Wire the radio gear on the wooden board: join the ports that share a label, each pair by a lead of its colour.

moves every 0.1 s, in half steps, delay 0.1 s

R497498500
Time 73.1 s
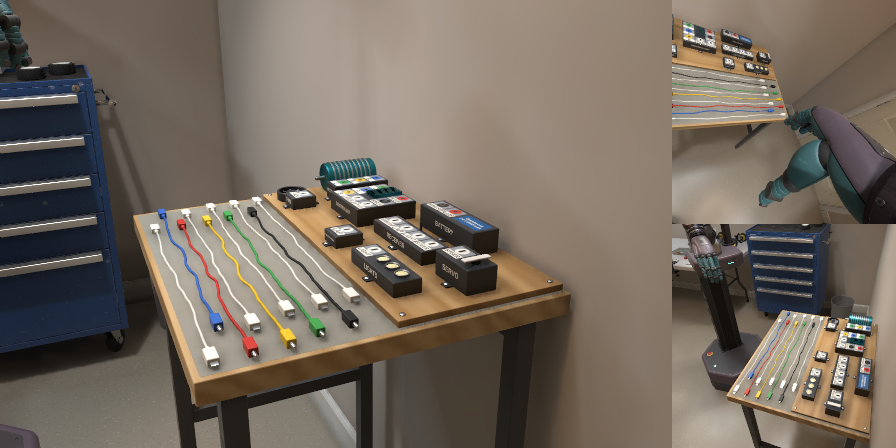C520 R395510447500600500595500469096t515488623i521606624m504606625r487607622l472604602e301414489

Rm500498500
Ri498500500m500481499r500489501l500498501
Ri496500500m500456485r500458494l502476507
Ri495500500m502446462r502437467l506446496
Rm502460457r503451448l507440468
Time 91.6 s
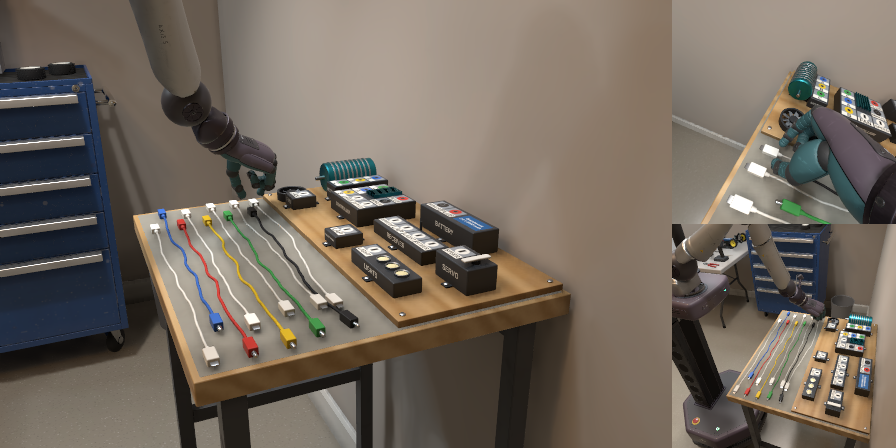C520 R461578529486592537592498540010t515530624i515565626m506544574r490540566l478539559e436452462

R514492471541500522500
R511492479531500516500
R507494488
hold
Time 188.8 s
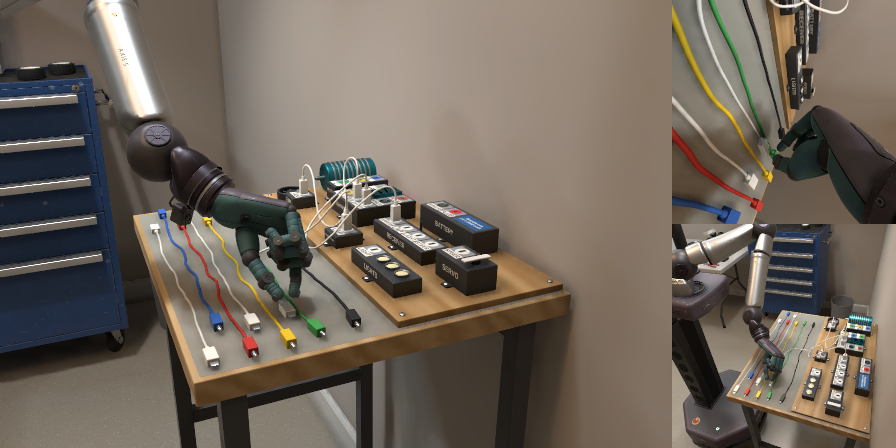C520 R486579423529568433592500540000t515537624i516555626m507543574r490540566l479539560e417481499

R505522482t500505500
R501514490t500503499i500496499
R500510496t501510496i502488496m500500498r500500498l500500499
R500512498t500506497i501491497m500500497l501500498
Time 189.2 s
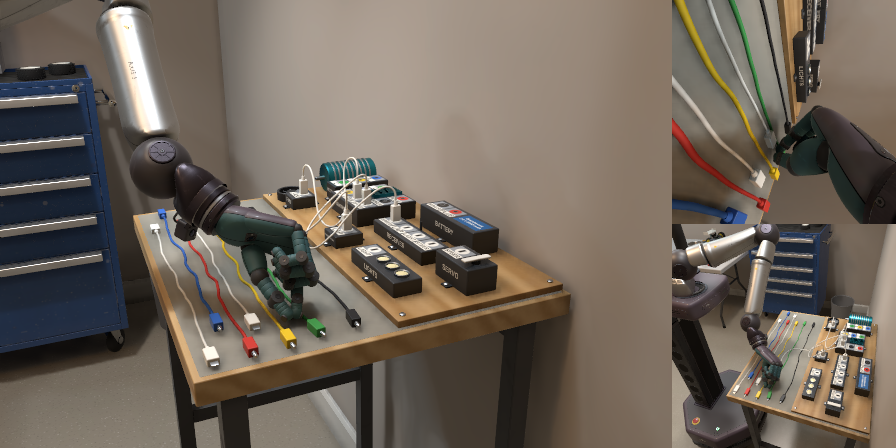C520 R487582420529569433592500539000t515540625i517552626m507543575r490540566l479539560e419483498

R500510498t500502499i500497499
Rt500495500i499508501m500500501r499500500l501500500
Rt500490500i498515501r500500501l500500502
Ri498518501m500500502
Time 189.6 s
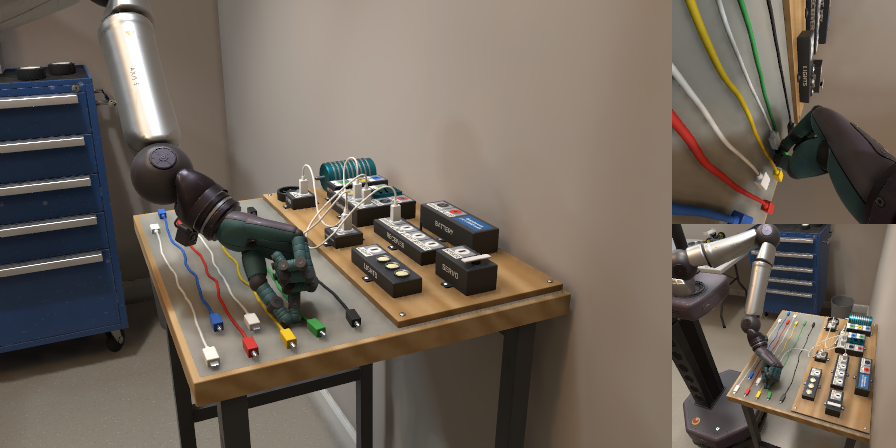C520 R487584420529568433592500539000t515537624i517550625m507543572r490540565l479539558e420485498

Ri498517498r500500501
Ri499513498
Ri499507499
Ri500499501
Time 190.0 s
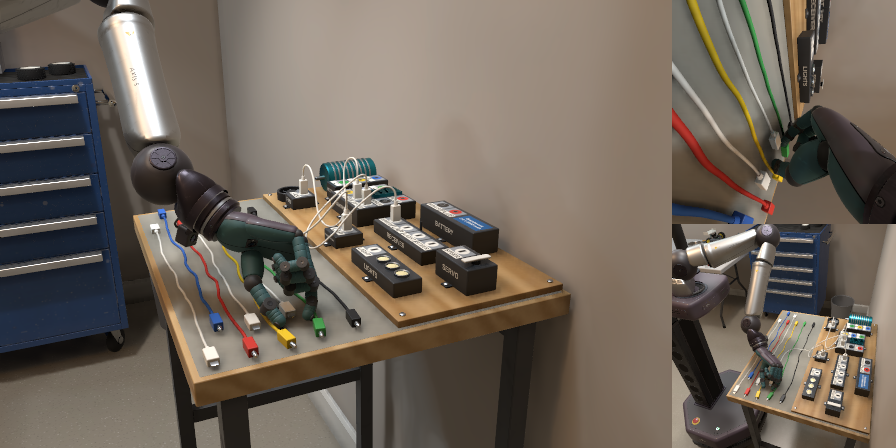C520 R487584420529569433592500539011t514529624i515567624m507544574r490540566l479539560e420485498

R500500498i500495501
R500500500t501499500i500495501
R500500504
R500500506t501507499i501496499l500500499
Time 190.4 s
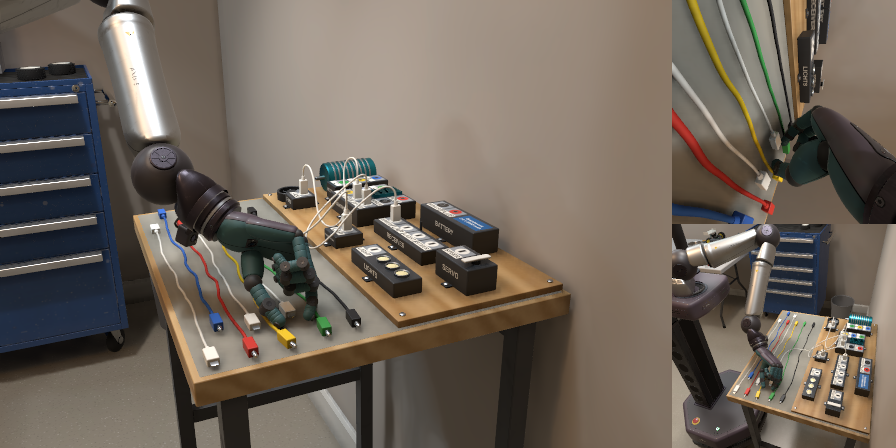C520 R487584420529568433592500539011t514529624i515566625m507543574r490540566l479539560e419485498

R499500510t502514497i502490497m500500497r500500497l500500497
R495500514t502517495i502486495l501500497
R489500521t501505499i501495499m500500497r500500497
R486500529t500496502i499504502m500500497r500500497l501501497
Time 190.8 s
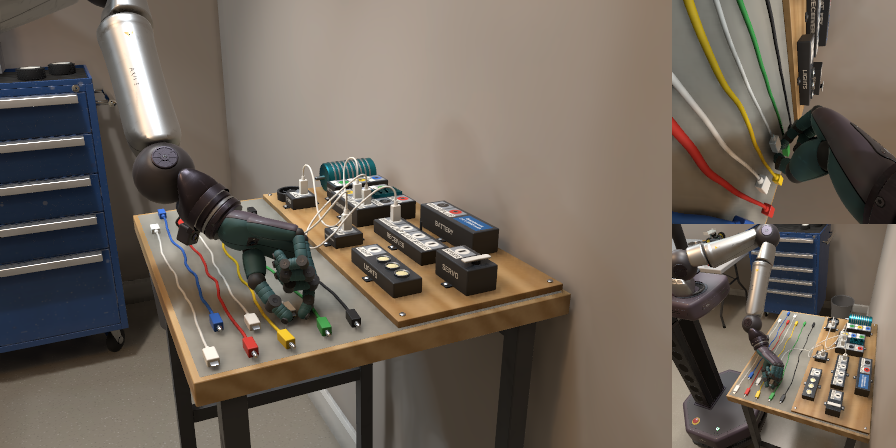C520 R487584422529568433592500539000t516540622i516557623m507543572r490540564l479539557e418485499

R484500533t499488503i498509503m500500497
R484500533m500500499r500501499l500501500
R487500525m500500502r500501502l500500502
R493500514i500501500
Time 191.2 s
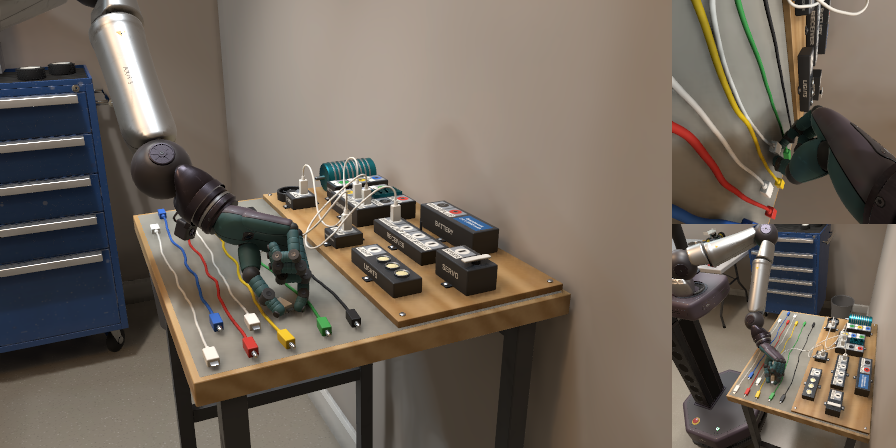C520 R485584427529568433592500539006t515532624i515563625m507544569r490540561l479540555e413485502

Rm499500502r500500502l500499502
Rm499500502
Rr500500501
Rt501509499i501494499
Rt502517496i502487497m500500498r500500499l500500499
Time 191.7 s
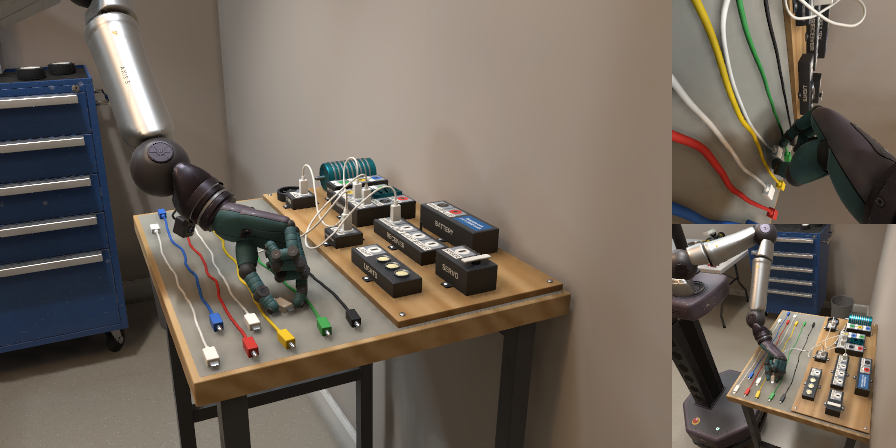C520 R484584429529568433592500539008t514530624i515564625m506543572r490540564l479539558e410485503

Rt503523493i504480493m500500497r500500497l501500498
Rt502520493i503479492m500500497
Rt502517493i504479491m500500497r500500497l501501498
Rt502517493i504479492m500500497r500500497l500501498
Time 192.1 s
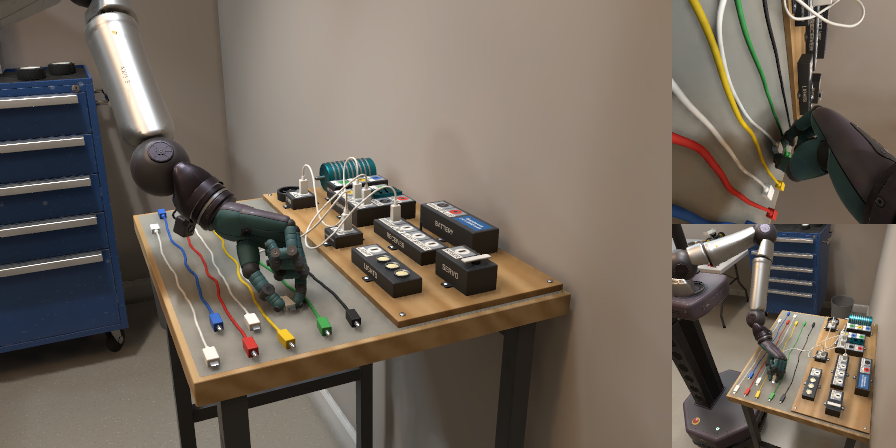C520 R484584429529568433592500539000t515538623i515562625m506543569r490540562l479539556e410485503

Rm500500497l500500498
Rm500500497r500501497l500500498
hold
Rm500501498l500501498
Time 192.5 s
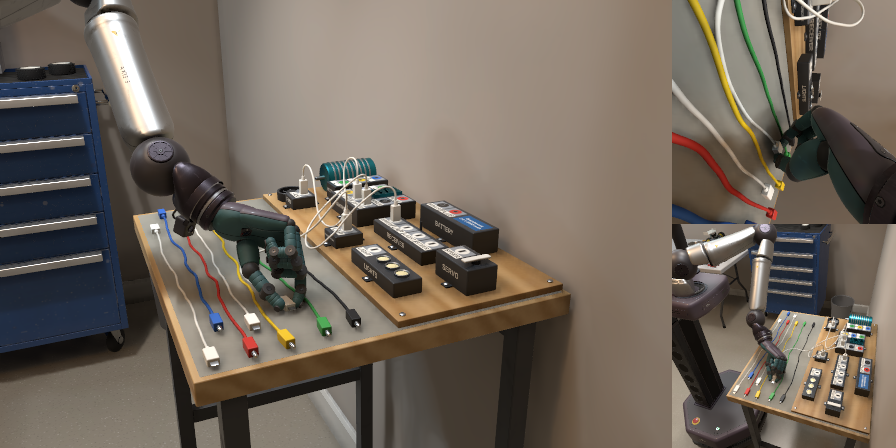C520 R484584429529568433592500539000t515538623i517562625m506544566r491540559l479540553e410485503

R498500498m500501498r499501499
R498488500
R500470502502500502500
R505440510512500505500t502514495i502482493m500501499r500501499l500501499
R511418521525500511500t501507498i500488496
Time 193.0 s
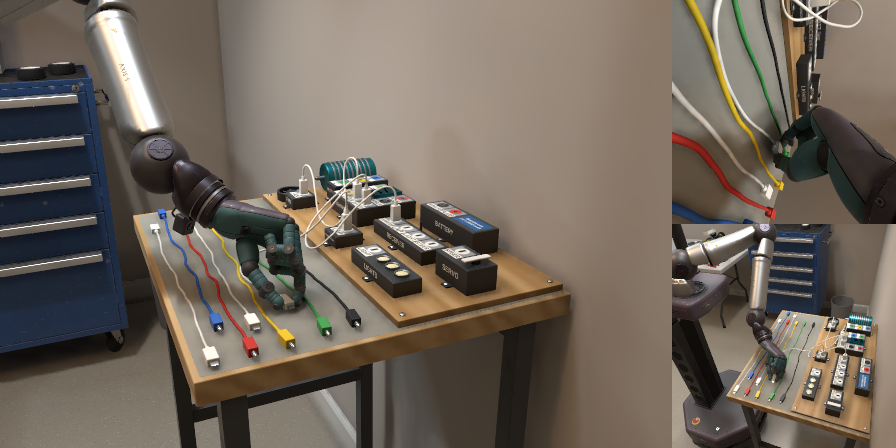C520 R484582430528569433592500539000t515538623i517561625m506545563r490542557l478541552e410480502

R520408533535500516500t500505498i500491497r500501499
R527410544543500517500
R529418552545500519500t500507498
R532428558547500519500
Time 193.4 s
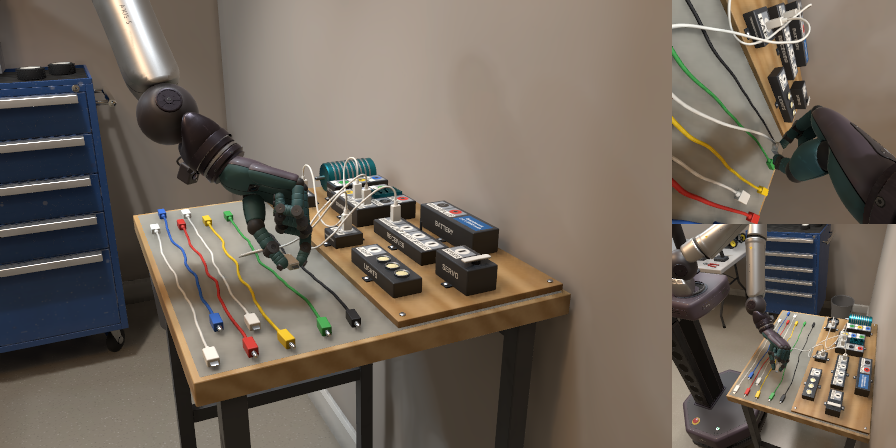C520 R486570435523580445592500539002t515536624i516561625m506545562r490543556l478542551e414456489

R534436560547500519500t501510497i502489497
R536444558547500519500t501512496i502487496
R539450556545500519500t501515495i502485495
R541456552545500517500t502518494i503482493
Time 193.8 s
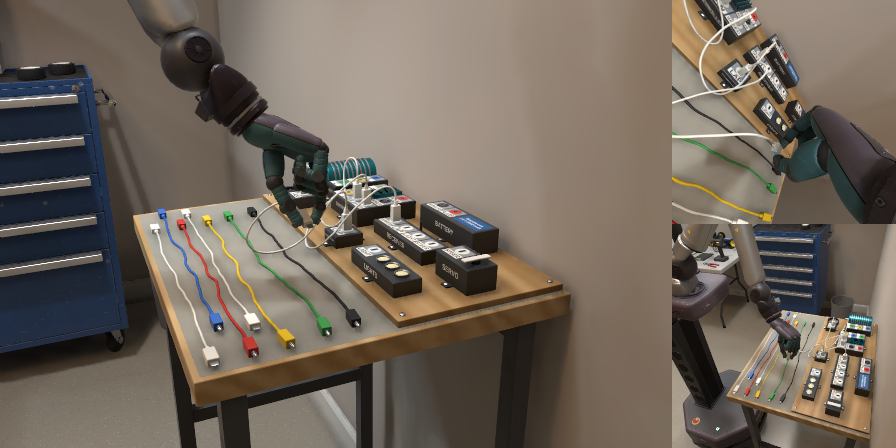C520 R491561446513594468592500539002t515536624i516561625m506545562r490543556l478542551e418435462

R543462547543500517500t502519493i504480492
R545468543541500516500
R551472541541500518500
R557476543545500517500
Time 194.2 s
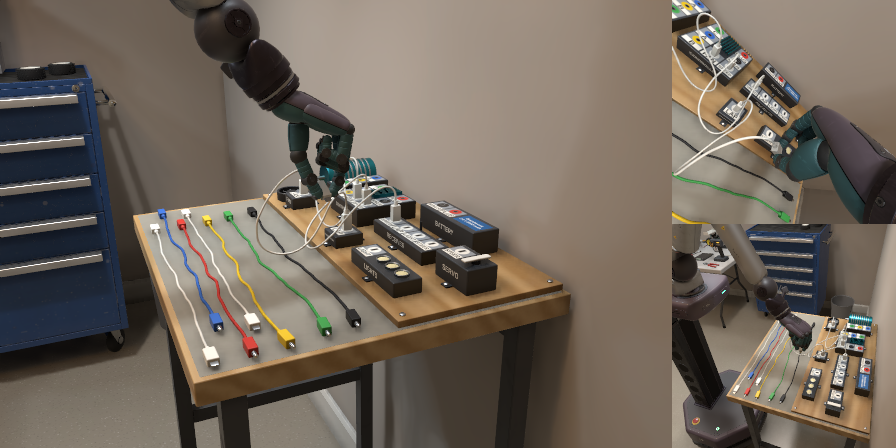C520 R498554456502600493592500539001t515537624i518561625m506545562r490543556l478542551e425431427

R565480540547502519500
R572484538549502519500
R578492535549502519500
R582502533549500519500
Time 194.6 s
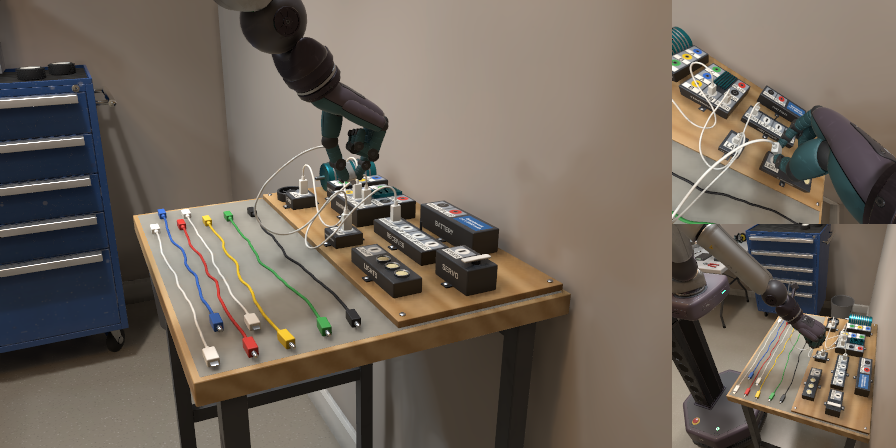C520 R507552463493599514592501539001t515537624i518561625m506545562r490543556l478542551e432440406

R580518535549500519500
R576538537549502519500t504519492e561686424
R567558540547502517500e555690451
R550574537543502515500
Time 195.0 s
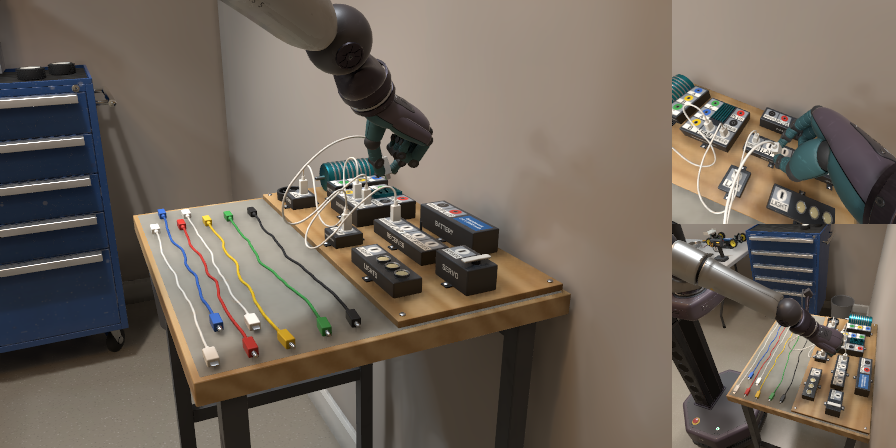C520 R520553469483590540592500539001t515538624i518561625m506545562r490543556l478542551e443465389

R534576532533502512500
R518568527521502509500
R507550520510500503500t503515494i500482492
R501528512t502509497i499488495
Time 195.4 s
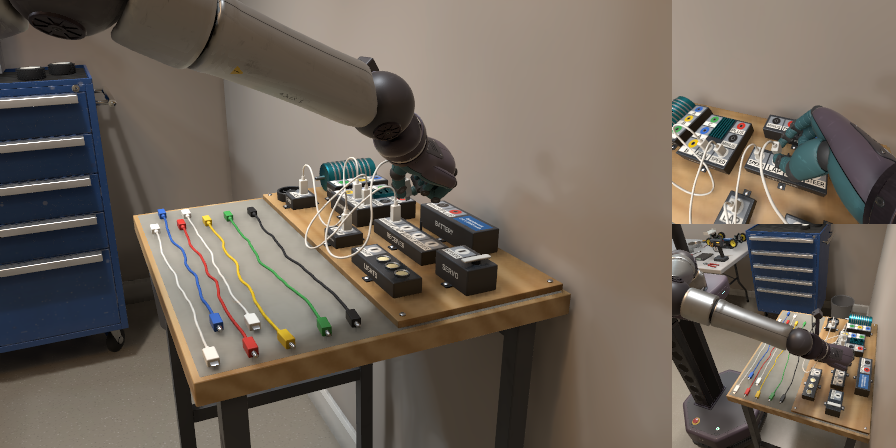C520 R527564476476579557592500538000t516538623i518561625m506545562r490543556l478542551e449491385

Rt502506498i500492497
R498502502
hold
Rt500507498
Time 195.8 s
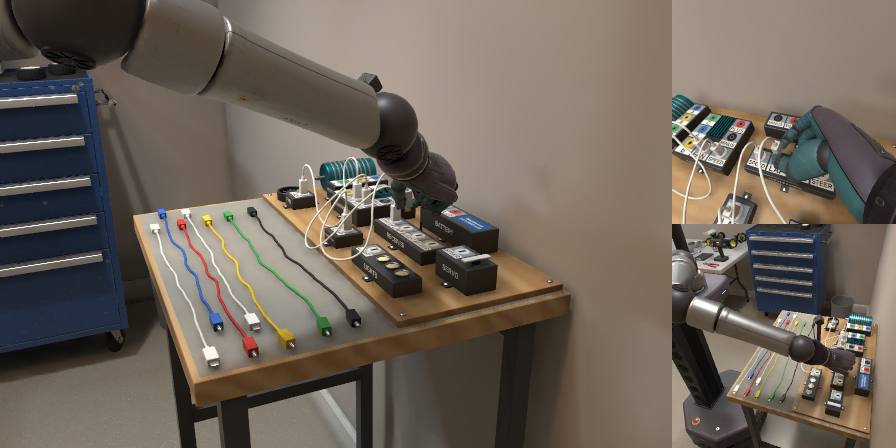C520 R528568477476578558592500539002t517536624i516561625m506545562r490543556l478542551e450495386

hold
hold
hold
R496498502
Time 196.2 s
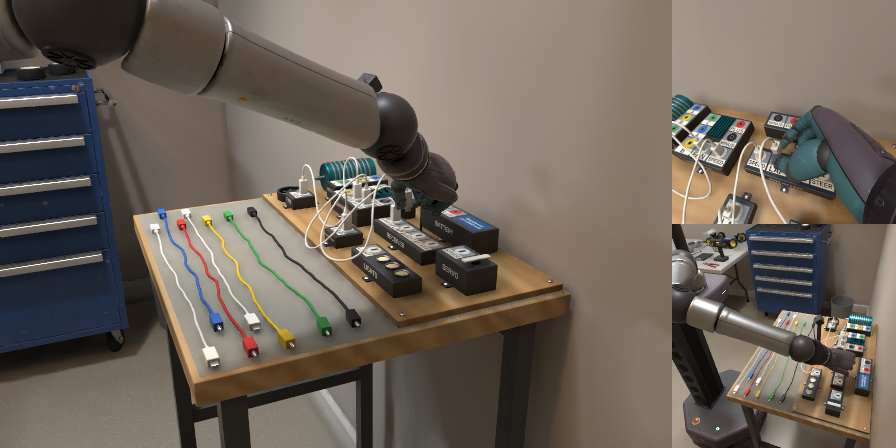C520 R528568477476578558592500539002t517536624i516561625m506545562r490543556l478542551e450495386

hold
hold
hold
Rt499508498
hold
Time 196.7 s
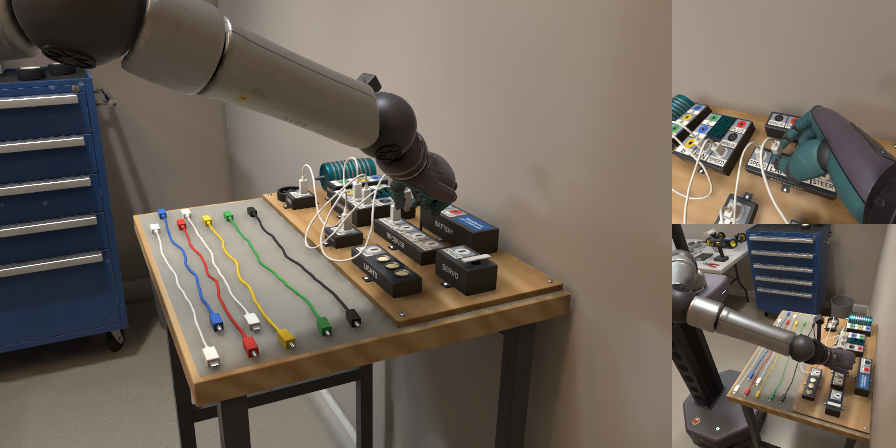C520 R527568477476578558592500539002t517536624i516561625m506545562r490543556l478542551e450495386

hold
hold
hold
R498508500498500504500
R500518502496500508500
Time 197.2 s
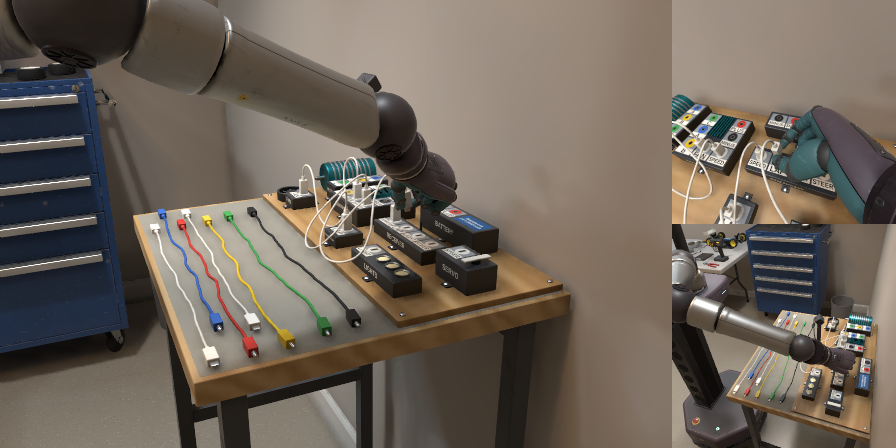C520 R527568477476578558592500539002t516536624i516561625m506545562r490543556l478542551e450495386

R500528502495500510500
R500528502495500512500
R500524502
R498518500
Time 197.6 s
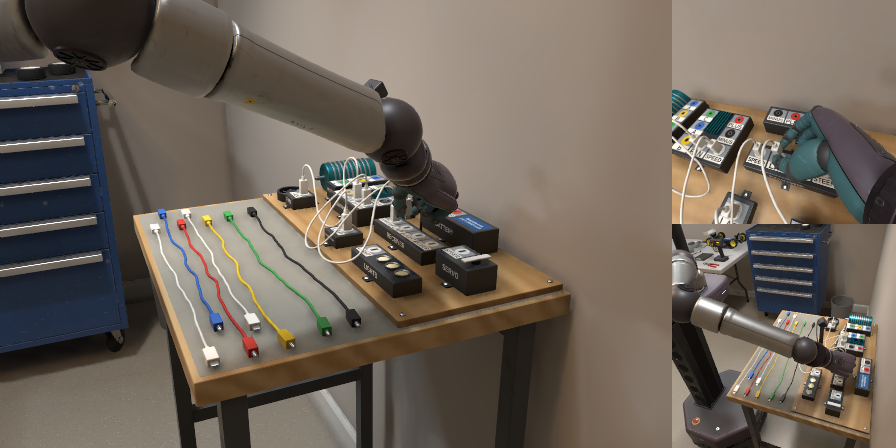C520 R528572478472578557592505539002t516536624i516561625m506545562r490543556l478542551e451496389

R498512500
hold
hold
R498500500
